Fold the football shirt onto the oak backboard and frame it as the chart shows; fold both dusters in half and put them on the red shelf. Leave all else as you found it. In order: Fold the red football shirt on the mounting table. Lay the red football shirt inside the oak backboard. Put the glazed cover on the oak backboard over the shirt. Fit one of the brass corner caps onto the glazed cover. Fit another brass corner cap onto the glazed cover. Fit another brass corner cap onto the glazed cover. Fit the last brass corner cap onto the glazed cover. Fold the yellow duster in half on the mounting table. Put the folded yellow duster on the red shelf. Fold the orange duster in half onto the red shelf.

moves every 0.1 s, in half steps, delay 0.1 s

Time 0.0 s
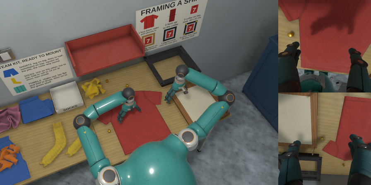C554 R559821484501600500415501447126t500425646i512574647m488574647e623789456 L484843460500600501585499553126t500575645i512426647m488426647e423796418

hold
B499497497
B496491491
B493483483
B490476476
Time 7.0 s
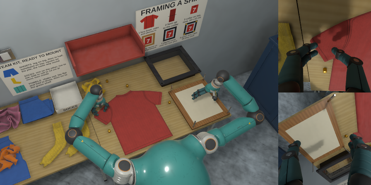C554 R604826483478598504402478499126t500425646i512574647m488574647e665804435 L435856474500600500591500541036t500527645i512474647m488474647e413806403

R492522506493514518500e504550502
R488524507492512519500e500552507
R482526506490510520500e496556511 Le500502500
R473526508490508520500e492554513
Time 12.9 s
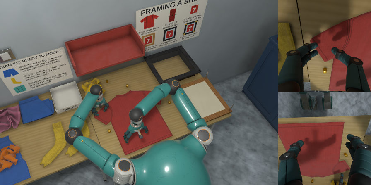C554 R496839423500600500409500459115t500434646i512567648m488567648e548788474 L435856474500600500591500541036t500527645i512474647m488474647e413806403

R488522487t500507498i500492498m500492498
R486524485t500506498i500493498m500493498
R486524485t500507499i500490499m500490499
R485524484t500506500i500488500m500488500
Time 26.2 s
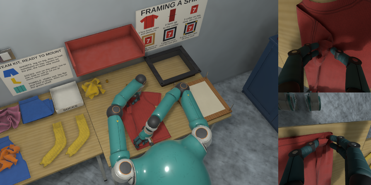C554 R502863420470594486414467461026t500478645i512521647m488521647e567810486 L484862495471595487586532540030t500524645i512477646m488477646e466802438

R503502500508500481500 L504504499508500481500
R505502504509500478500 L507504500510500480500
R508504504510500477500 L511502502510500480500
R515502506508500481500 L521502504508500481500
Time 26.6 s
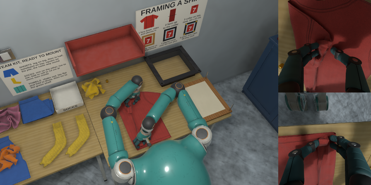C554 R504864420485599493410483459026t500478645i512521647m488521647e559806483 L485863495484598493590517541030t500524645i512477646m488477646e457803436

R520500510508500487500 L532502509506500485500
R524500512506500488500 L538502514504500489500
R526502511504500489500 L541500514504500489500
R523500510504500492500 L537500512503500490500
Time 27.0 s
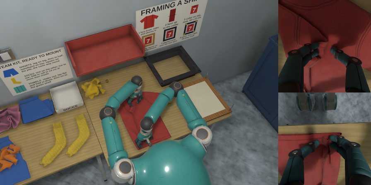C554 R508864422496600498409495459026t500478645i512521647m488521647e556803482 L493864498495600497591506541030t500524645i512477646m488477646e456804436

R521498512504498495500 L531498512502498493500
R517496510502498496500 L527496510
R515496506500500497500 L524494509502500499500
R512496506 L519494508
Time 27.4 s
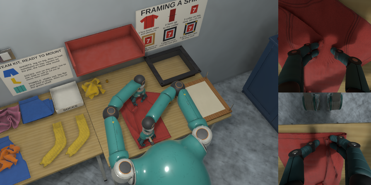C554 R513863424499600500409499458026t500478645i512521647m488521647e558802483 L499863500499600499591501542031t500524645i512477647m488477646e460805437

R511496504502500499500 L515496506500500497500
R507498502 L508498504
hold
hold
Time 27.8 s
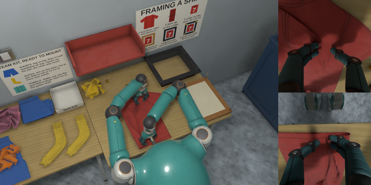C554 R515863425500600500409500458026t500478645i512521647m488521647e560802483 L502862501500600499591500542031t500524645i512477647m488477646e463804438

hold
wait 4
R504482505 L498482497
R507466510 L497464492503502500500
R511460512 L497456492
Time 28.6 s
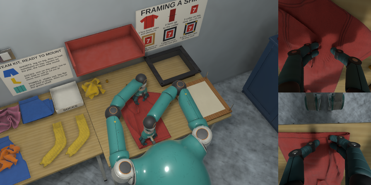C554 R515861426500600500409500458026t500478645i512521647m488521647e561801483 L502861501500600499591500542031t500524645i512477647m488477646e463804438

R512464513499502498500 L494460492
R514468519 L491468492
R518474524 L487478490
R526478531e552482509 L483480488
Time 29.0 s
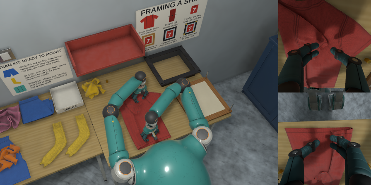C554 R518853429501600500409500459026t500478645i512521647m488521647e566796484 L501852499500600501591500541031t500524645i512477647m488477646e460799436

R532478539t500499500 L478482484
R538476547 L470482480
R544478555 L465484476
R548480567500500500500 L460486473
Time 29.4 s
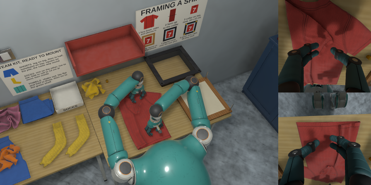C554 R525848437500600500409500459026t500478645i512521647m488521647e580794486 L496848496500600501591500541031t500524645i512477647m488477646e454797434

R550480573i500501500m500501500 L456488471
R549484578 L453488471
R543488580 L454490469
R533494583 L462494463
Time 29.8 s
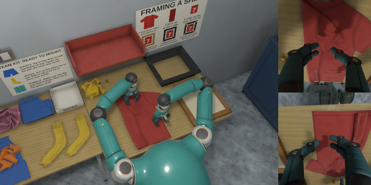C554 R536844453500600499409500459027t500477645i512522647m488522647e602795485 L486845489500600501591499541031t500524645i512477647m488477646e443795429

R522500586500500500500t500499500 L470494457
R511502594e536508491 L483494440
R501502602e516504495 L494496422500500503500
R493502600 L504496412e460482460
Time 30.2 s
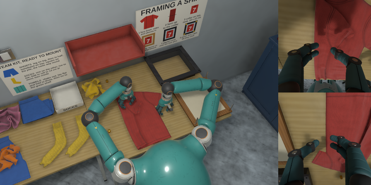C554 R542844472500600499409500459028t500477645i512522647m488522647e614797482 L480844479500600501591499541031t500524645i512477647m488477646e433794422

R487504595i500501500m500501500 L515496411
R481506584 L524498419
R479506571501500502500 L530500430499500498500
R477508560 L537500442
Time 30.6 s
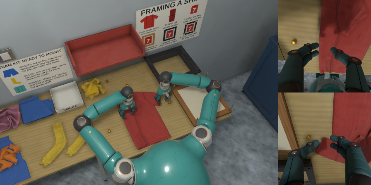C554 R540844493501600499409501459029t500476645i512523647m488523647e611799483 L483843460499600501591500541031t500524645i512477647m488477646e425791414

R479510551 L541500451
R479512546 L545502456
R480514540 L547502462
R484514535 L545502466e522488516
